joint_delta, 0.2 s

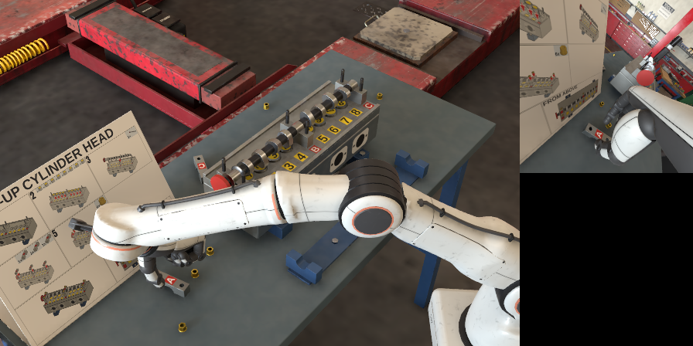R joints -4 51 56 -69 113 85, 727 -87 57, 0 0 -100, -41 -91 0, 23, tips 21 36 176, 22 98 178, 9 62 105, -14 57 94, -30 56 84. Torso joints 416. Base. Camera 478 805 1178, 5 -73 -68, -100 -7 0

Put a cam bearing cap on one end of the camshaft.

R500499503502496500500t500500500i500500500m500500500r500500500l501500500
